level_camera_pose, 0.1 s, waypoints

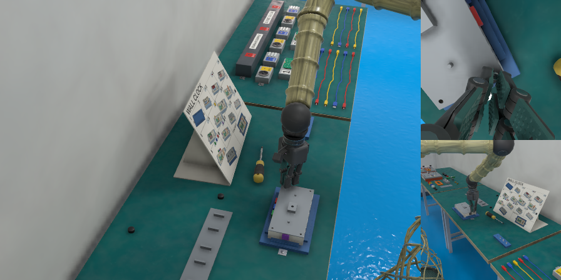R 249 1040 1246, 2 100 1, -47 0 88, 7. Base. Camera 1105, 0 58 81, 100 0 0
R562760561502600501453500588007 B500500500

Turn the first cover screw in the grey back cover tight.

R563761560502600500497500600000
